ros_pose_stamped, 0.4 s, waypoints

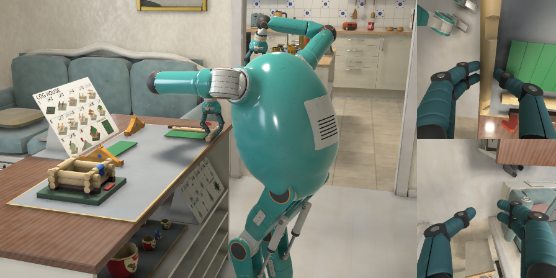R 402 -394 286, 28 -11 -95, 83 52 19, 34, tips 0 -26 145, 12 25 147, -12 25 147. L 366 -40 39, -6 -3 -100, 89 44 -7, 18, tips 0 18 145, 12 -17 147, -12 -17 147. Base. Camera -1025 1526 669, 64 -71 -30, -74 -67 -1
right_pose: {position: {x: 0.4020, y: -0.3940, z: 0.2860}, orientation: {x: 0.489, y: 0.859, z: 0.023, w: 0.151}}
right_gripper: {position: 0.0335}
right_thumb: {thumb_x: 0.0000, thumb_y: -0.0259, thumb_z: 0.1454}
right_index: {index_x: 0.0115, index_y: 0.0247, index_z: 0.1467}
right_middle: {middle_x: -0.0115, middle_y: 0.0247, middle_z: 0.1468}
left_pose: {position: {x: 0.3665, y: -0.0403, z: 0.0389}, orientation: {x: -0.527, y: -0.849, z: 0.028, w: 0.019}}
left_gripper: {position: 0.0178}
left_thumb: {thumb_x: 0.0000, thumb_y: 0.0180, thumb_z: 0.1453}
left_index: {index_x: 0.0115, index_y: -0.0168, index_z: 0.1467}
left_middle: {middle_x: -0.0115, middle_y: -0.0169, middle_z: 0.1469}
base: {forward: 0.0000, left: 0.0000, turn_left: 0.000}

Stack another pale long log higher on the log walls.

right_pose: {position: {x: 0.4020, y: -0.3940, z: 0.2861}, orientation: {x: 0.489, y: 0.859, z: 0.023, w: 0.151}}
right_gripper: {position: 0.0342}
right_thumb: {thumb_x: 0.0000, thumb_y: -0.0265, thumb_z: 0.1456}
right_index: {index_x: 0.0115, index_y: 0.0250, index_z: 0.1468}
right_middle: {middle_x: -0.0115, middle_y: 0.0250, middle_z: 0.1468}
left_pose: {position: {x: 0.4286, y: 0.0318, z: 0.0764}, orientation: {x: -0.524, y: -0.851, z: 0.027, w: 0.019}}
left_gripper: {position: 0.0028}
left_thumb: {thumb_x: 0.0000, thumb_y: 0.0067, thumb_z: 0.1412}
left_index: {index_x: 0.0115, index_y: -0.0083, index_z: 0.1435}
left_middle: {middle_x: -0.0115, middle_y: -0.0092, middle_z: 0.1439}
base: {forward: -0.0001, left: 0.0002, turn_left: 0.000}
